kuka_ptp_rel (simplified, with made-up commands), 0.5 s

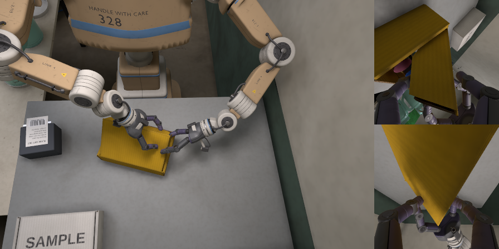R joints 98 5 -106 86 -40 1 9, 444 70 169, 18 55 -82, -96 28 -3, 51, tips 0 -32 146, 0 36 147. L joints 70 45 -97 89 -12 25 -77, 462 99 140, 20 -89 -40, 73 -14 67, 68, tips 0 44 146, 0 -40 146. Torso joints 507. Base. Camera 690 76 960, -34 12 -93, 8 99 10

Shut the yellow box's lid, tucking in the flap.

R: PTP_REL {A1 -0.01, A2 -0.05, A3 -0.01, A4 -0.11, A5 -0.01, A6 0.06, A7 -0.02}
R: GRIP(35.9)
L: PTP_REL {A1 0.45, A2 1.32, A3 -0.11, A4 -2.18, A5 -0.53, A6 3.48, A7 -0.70}
L: GRIP(80.6)
L: SET_thumb({thumb_x 0.0, thumb_y -1.2, thumb_z 0.6})
L: SET_index({index_x 0.0, index_y 2.4, index_z 0.5})
